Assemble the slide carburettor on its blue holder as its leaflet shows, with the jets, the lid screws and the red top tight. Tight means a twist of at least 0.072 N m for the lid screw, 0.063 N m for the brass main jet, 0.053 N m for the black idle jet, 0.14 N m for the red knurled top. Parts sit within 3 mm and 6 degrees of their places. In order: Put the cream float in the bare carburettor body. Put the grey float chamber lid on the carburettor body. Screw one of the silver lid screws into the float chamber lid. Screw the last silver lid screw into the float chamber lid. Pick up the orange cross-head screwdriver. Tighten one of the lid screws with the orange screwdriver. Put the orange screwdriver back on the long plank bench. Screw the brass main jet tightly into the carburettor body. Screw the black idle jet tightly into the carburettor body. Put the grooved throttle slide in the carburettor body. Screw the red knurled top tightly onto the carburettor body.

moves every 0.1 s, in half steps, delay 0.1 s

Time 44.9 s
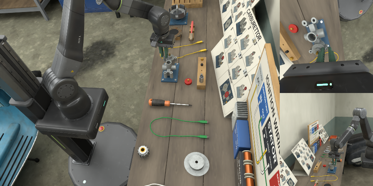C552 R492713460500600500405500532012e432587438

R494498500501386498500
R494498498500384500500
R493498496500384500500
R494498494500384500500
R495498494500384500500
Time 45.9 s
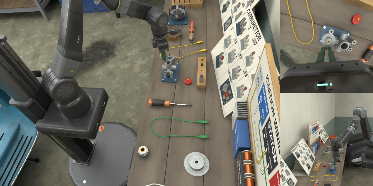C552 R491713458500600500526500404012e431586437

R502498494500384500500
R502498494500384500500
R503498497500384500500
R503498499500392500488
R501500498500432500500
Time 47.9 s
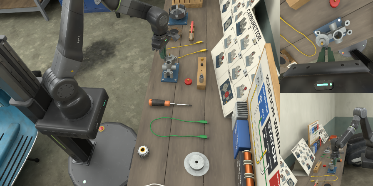C552 R491713459500600500437500422008e431586438

R502498501500616500500
R502498501501616498500
R502498501501616498500
R503498499500608500515
R501498498500568500504
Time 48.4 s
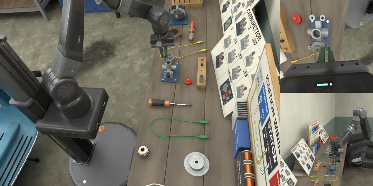C552 R492713460500600500402500519008e432587438

R498498499501524498500
R498498499
hold
hold
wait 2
R496498499500452500500
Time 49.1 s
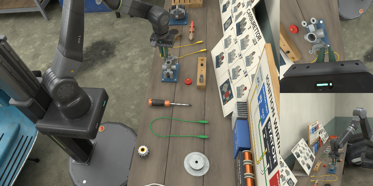C552 R492713460500600500408500538012e432587438

R494498498500402500500
R492498498500384500500
R492498498500384500500
R495498496500384500500
R495500494500384500500
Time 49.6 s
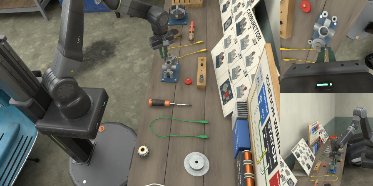C552 R491713460500600500408500461012e431587438

R495500494500384500500
R495498494500384500500
R498498493500384500500
R498498493500384500500
R500498494500384500500
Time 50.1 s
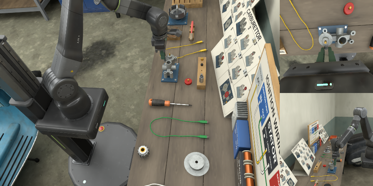C552 R491713459500600500493500400012e431586437

R502498494500384500500
R502500494500384500500
R501500496500382500500
R503498497500382500500
R503498497500392500488
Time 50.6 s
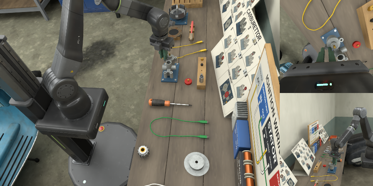C552 R491713458500600500586500449012e432586437

R501498498500434500500
R499498497500476500500
hold
R499498497501508498500
R496498499501550498500
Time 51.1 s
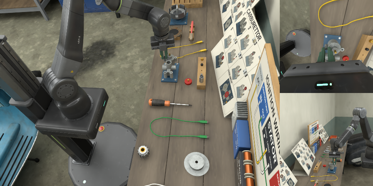C552 R492713457499600500600501499008e432587437

R496498499498594499500
R494498500500612500500
R496498501500616500500
R495498503500616500500
R497498503500616500500
